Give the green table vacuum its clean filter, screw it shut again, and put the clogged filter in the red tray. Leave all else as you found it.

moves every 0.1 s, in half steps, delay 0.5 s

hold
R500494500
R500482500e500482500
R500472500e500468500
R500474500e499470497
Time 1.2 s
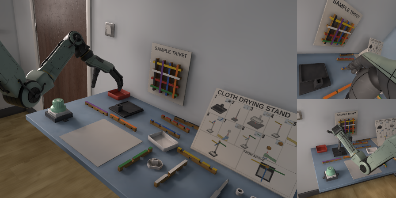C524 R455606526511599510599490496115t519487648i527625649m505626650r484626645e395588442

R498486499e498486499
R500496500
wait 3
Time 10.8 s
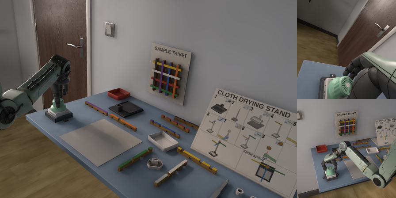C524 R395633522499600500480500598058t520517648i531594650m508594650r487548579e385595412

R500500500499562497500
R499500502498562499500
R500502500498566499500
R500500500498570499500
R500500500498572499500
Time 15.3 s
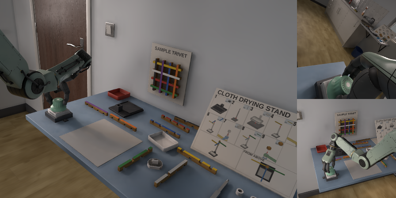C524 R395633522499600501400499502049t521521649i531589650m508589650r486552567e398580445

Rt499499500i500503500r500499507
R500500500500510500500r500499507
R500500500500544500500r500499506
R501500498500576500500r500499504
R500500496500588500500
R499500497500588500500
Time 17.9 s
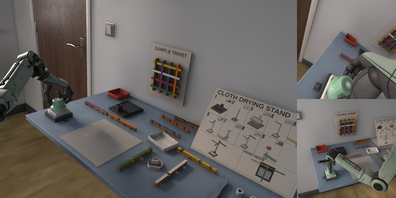C524 R395633522499600501583500556058t520517649i531595650m508595650r487549579e377593418

Rt500499500i500495500m500495500
Rt500499500i500495500m500499500
R498498499500496500500t501507499i500498500m500497499
R497500501500480500500t502521496i499493498m500492497r500500497
R499500502500460500500t503533492i498488497m500486495
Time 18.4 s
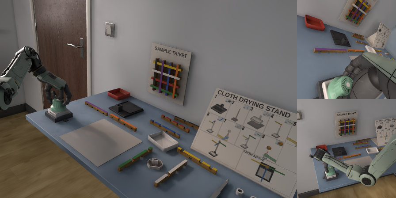C524 R395633522500600501600500492050t520521649i531590650m508590650r487549579e374587435

R500500500500440500500t502533492i498485497m500484495r500500496
R500500500502424501500t502533492i498483497m500483495r500500497
R501500498502422501500t502533491r500500497
R500500500502426501500r500500497
R500500500502428501500r500501497
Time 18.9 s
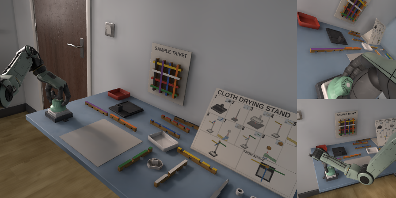C524 R395633522500600500600500501046t520523648i531588650m508588650r487549578e374589431

R500500500502432501500
R500500500503436499500r500501497
R500500500503438499500
R502500501500440500500r500501497
R502500501500440500500
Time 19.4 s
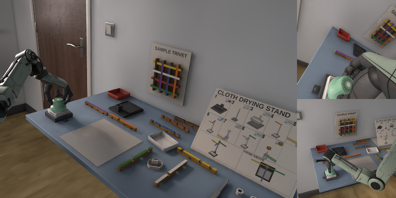C524 R395633522499600500576501565045t520524649i531587650m508588650r487549572e379594414

R502500501502440501500
R502500501502440501500
R501500503500438500500
R499500502500436500500
R500500500500434500500
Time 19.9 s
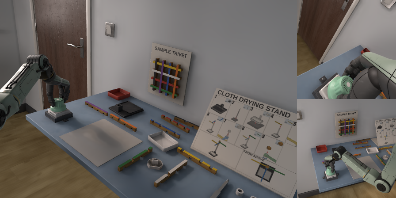C524 R395632522500600500526501597045t520524649i531587650m508588650r487551568e382595408

R500500500499430502500
R501500503499426502500
R499500502499422502500
R499500502500420500500
R499500502500416500500
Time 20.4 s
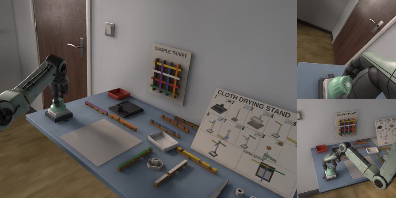C524 R395632521500600500467500594045t520524649i531587650m508588650r487551568e386594415

R499500502497412501500
R499500502497420501500t500520496i499490498m500490497r500501500
R499500502499450502500t500503500i500498500m500498500r500501500
R499498502497478501500t499500500i500501500m500501500r500499500
R498500499t499500500r500499500
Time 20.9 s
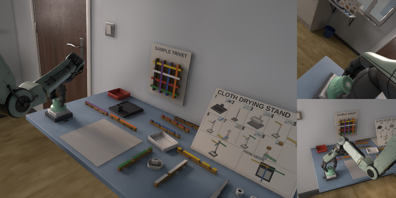C524 R395632522500600501412500548045t521524649i531587650m508588650r487551568e395587434

Rt499500500i499501500m500501500
Rt499500500m500501500
R500500500500500500500t499497500i500504500m500504500
Rt498495499i500507499m500506499r500499505
Ri500505499r500498507
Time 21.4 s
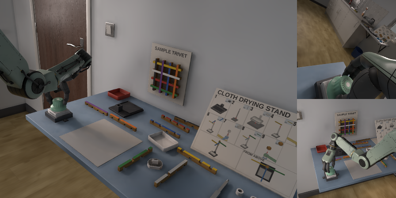C524 R395632522499600501400499501048t522521649i531589650m508589650r487551568e398579445

Rt499499500i500502500m500502500r500498508
R500500500500514500500r500499506
R500500500500548500500r500500505
R499500497500578500500
R500500496500588500500
